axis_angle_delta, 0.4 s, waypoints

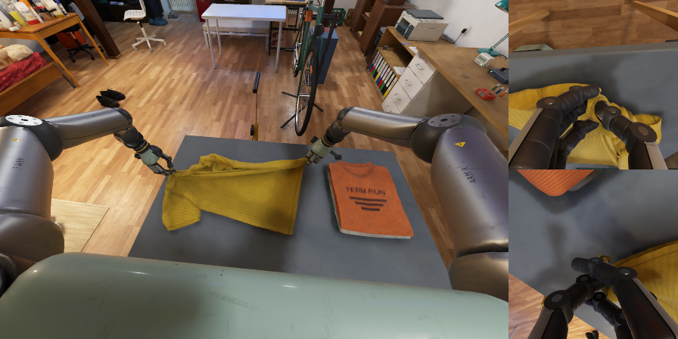R 692 -225 52, 11 23 -97, -89 46 1, 0, tips 0 9 139, 23 -15 138, 0 23 152, -23 -14 139. L 559 450 56, -7 -37 -93, 98 -17 0, 3, tips 0 10 146, 23 -2 146, 0 -10 149, -23 2 146. Base. Head 5 55. Camera 129 8 736, 57 5 -82, 9 -100 0

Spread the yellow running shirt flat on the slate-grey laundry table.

right position: 1.8 0.6 -1.6; rotation: -0.01 -0.11 0.99 2.5; thumb: 0.0 1.4 -1.3; index: 0.0 0.0 0.0; middle: 0.0 -3.7 -1.5; ring: 0.0 0.0 0.0
left position: 2.2 0.4 -1.4; rotation: 0.04 -0.02 1.00 3.3; gripper: 0.0; thumb: 0.0 -0.5 -0.2; index: 0.0 0.1 0.0; middle: 0.0 0.8 -0.3; ring: 0.0 -0.1 0.0
base: 0.0 0.0 0.0
head: 0.0 -0.2
